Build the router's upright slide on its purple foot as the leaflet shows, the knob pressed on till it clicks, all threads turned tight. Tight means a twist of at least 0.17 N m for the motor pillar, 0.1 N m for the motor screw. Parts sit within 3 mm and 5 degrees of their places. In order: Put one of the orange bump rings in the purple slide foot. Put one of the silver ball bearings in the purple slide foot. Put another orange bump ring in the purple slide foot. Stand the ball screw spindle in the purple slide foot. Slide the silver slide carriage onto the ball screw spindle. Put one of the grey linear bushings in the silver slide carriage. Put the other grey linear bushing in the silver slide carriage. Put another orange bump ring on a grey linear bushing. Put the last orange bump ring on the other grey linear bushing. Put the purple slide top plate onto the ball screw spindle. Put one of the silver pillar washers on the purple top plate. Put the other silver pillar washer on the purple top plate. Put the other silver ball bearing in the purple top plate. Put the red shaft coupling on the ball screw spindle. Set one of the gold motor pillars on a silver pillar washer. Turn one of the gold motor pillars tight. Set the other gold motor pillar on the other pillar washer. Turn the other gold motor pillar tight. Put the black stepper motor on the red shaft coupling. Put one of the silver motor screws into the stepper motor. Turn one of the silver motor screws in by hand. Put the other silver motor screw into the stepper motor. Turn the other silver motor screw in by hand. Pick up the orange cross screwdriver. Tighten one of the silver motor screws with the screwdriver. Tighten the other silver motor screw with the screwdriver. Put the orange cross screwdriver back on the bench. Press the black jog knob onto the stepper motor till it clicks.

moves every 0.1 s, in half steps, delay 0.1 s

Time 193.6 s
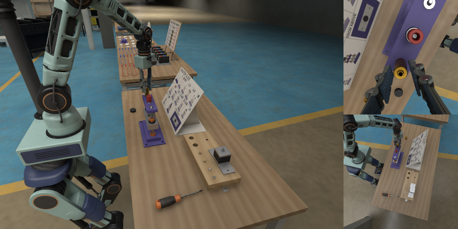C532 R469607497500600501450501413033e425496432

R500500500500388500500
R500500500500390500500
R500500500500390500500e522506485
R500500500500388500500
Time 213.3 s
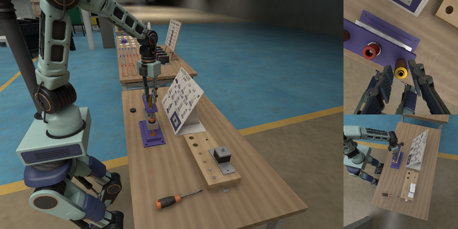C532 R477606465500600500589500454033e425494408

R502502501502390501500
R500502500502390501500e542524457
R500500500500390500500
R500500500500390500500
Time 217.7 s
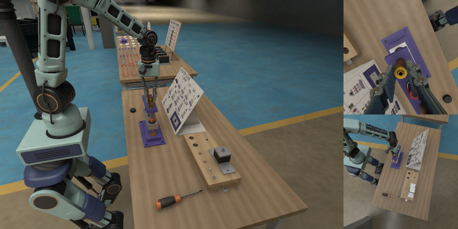C532 R477606465500600501400500496022e417491419

R499500502500488500500
R499500502500450500500
R501500498500412500500
R502500497500392500500
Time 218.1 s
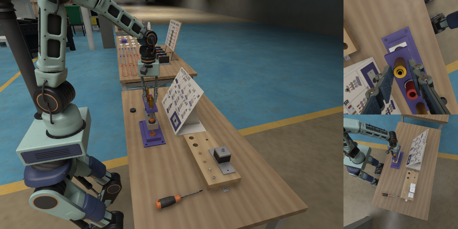C532 R477606465500600501402500481033e417491418

R498502499500388500500e512502486
R498502499500388500500
R501500498500390500500
R500500500500390500500
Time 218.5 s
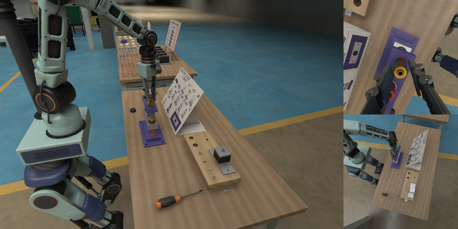C532 R477606465500600500447501415033e419492416

R500500500500388500500
R500500500499390502500e517506482
R500500500499390502500
R502500501500390500500
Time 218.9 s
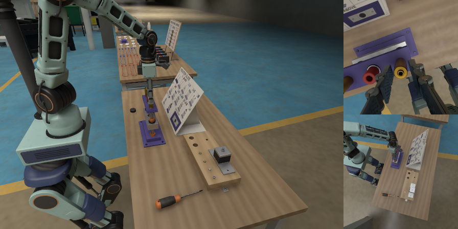C532 R477606465500600500526500404033e421492413

R499500502500388500500
R500500500500390500500e523510471
R500500500500390500500
R500500500502392501500
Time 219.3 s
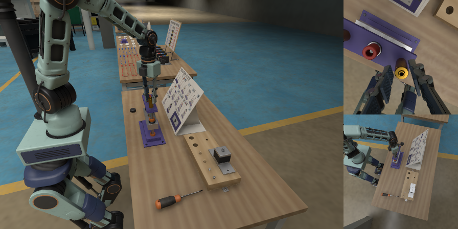C532 R477606465500600500589500454033e425494408

R499500502502390501500e536520460
R501500498500390500500
R501502498500390500500
R500502500500390500500
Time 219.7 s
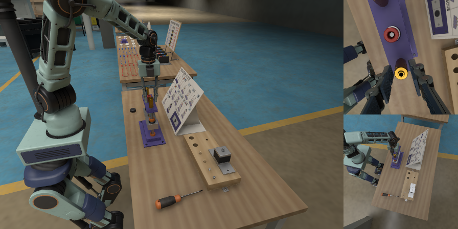C532 R477606465500600500594500534033e432498400

R500500500500390500500e550540455
R500500500500390500500
R500500500500390500500
R499500502500390500500
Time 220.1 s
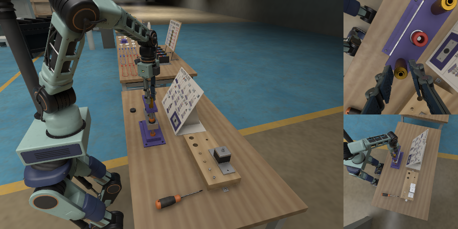C532 R477606465500600500539500592033e442506390

R500500500500398500478
R500502500500436500500
R500502500500482500500
R499500502500540500500
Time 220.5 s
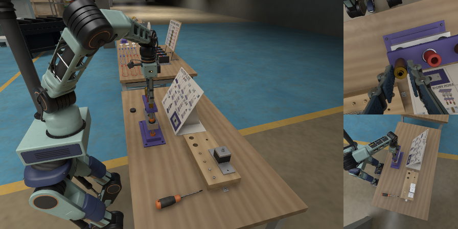C532 R477606465500600500471500596023e450515384

R499500502499588502500
R499500502500608500500e458456534
R499500502498612499500
R499500502498610499500
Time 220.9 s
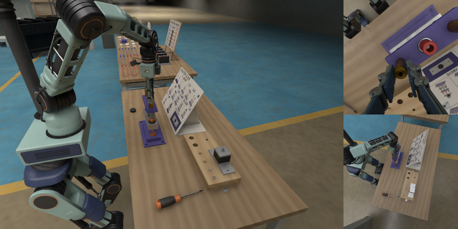C532 R477606465499600500523500597023e444508389

R499500502498612499500
R500502500500612500500
R500502500500610500500
R500500500500610500500e464478540
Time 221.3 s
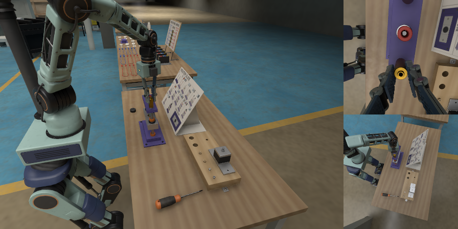C532 R477606465500600500587500549022e434499398

R500500500498610499500
R498500499497612501500
R498500499497610501500
R498500499500610500500
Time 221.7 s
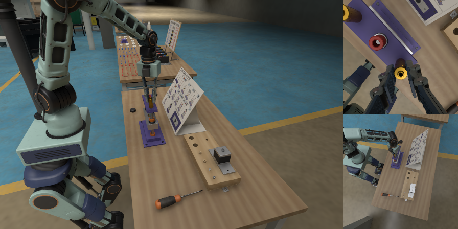C532 R477606465500600500595500468022e426495407

R498500499500610500500e484492521
R498500499498610499500
R497500501497612501500
R497500501500612500500
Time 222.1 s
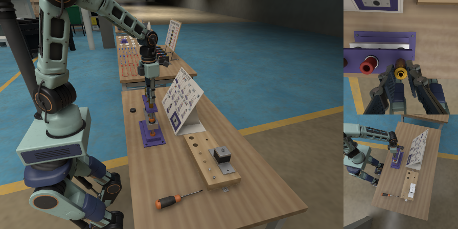C532 R477606465500600501542500409022e422493412

R497500501500612500500
R497500501500612500500
R497500501500610500500
R497500501500612500500
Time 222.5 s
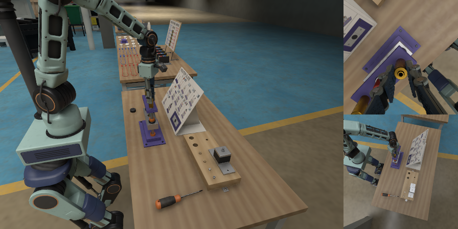C532 R477606465500600500461501408022e419492416

R497500501500612500500e500502504
R499500502500612500500
R499500502500604500500
R499500502500564500500
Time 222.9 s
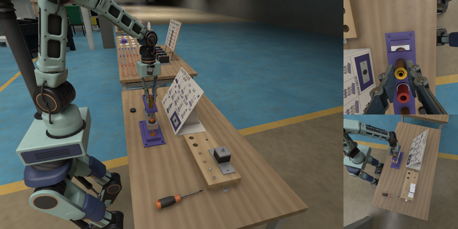C532 R477606465500600500405500468022e418491418

R499500502500522500500
hold
hold
R499500502500498500511
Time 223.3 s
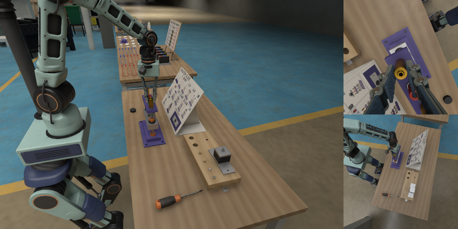C532 R477606465500600500400500496022e417491419

R499500502500490500500
R499500502500450500500
R500500500500410500500
R501500498499394502500
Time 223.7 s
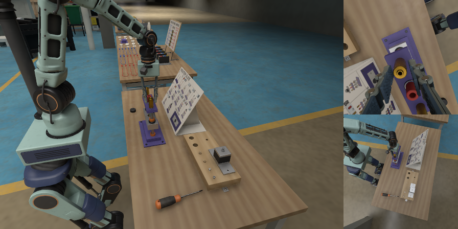C532 R477606465500600500402501481033e417491418

R500502500499390502500
R500502500502388501500
R500500500502390501500e510502483
R500500500500388500500
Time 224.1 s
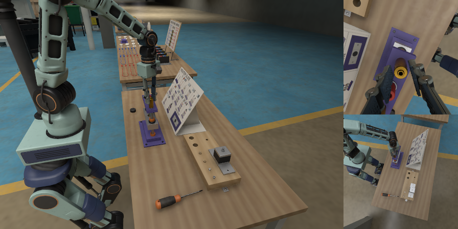C532 R477606465500600500446500416033e419492417

R501500498500388500500
R500500500500390500500
R500500500500392500500e515506481
R500500500500392500500
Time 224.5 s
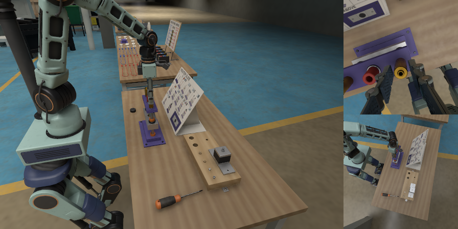C532 R477606465500600500527500404033e421492414

R500500500500390500500
R499500502499390502500
R500500500499390502500e529514468
R501500498500390500500
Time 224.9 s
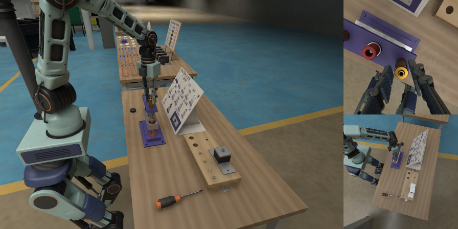C532 R477606465500600500589500454033e425494409

R501500498502390501500
R499500502502390501500e539522458
R502502501500390500500
R500502500500390500500
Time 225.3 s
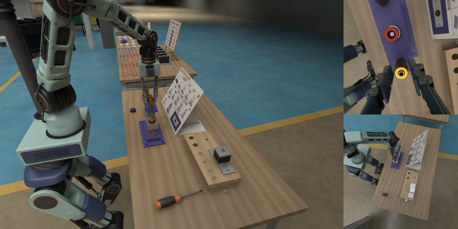C532 R477606465500600500594500535033e432498400

R499500502500392500500
R501500498500392500500e548542455
R498500499500390500500
R500500500500388500500
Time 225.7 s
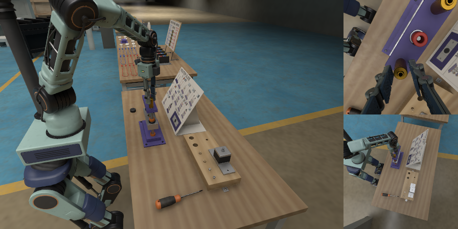C532 R477606465500600500539500592033e441505391

R500500500500398500478
R500502500500434500500
R500502500499484502500
R499500502499542502500
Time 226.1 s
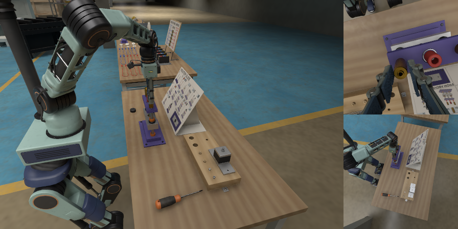C532 R477607465500600500474500596030e449514385

R499500502500588500500
R499500502501608498500e455454532
R499500502498610499500
R499500502498610499500
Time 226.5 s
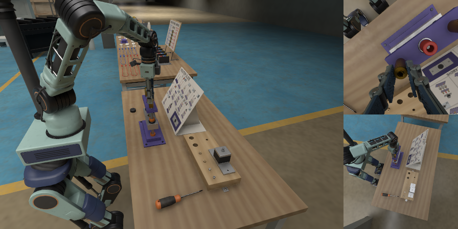C532 R477607465500600500522500597023e444508389

R499500502498610499500
R499500502498610499500
R500500500500612500500e459472541
R500500500500610500500
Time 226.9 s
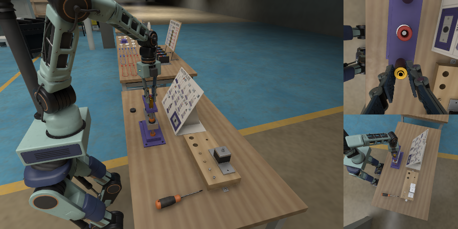C532 R477607465500600500582500558023e433499399

R500500500498610499500
R500500500498608499500
R498500499500608500500
R498500499500612500500e480492523
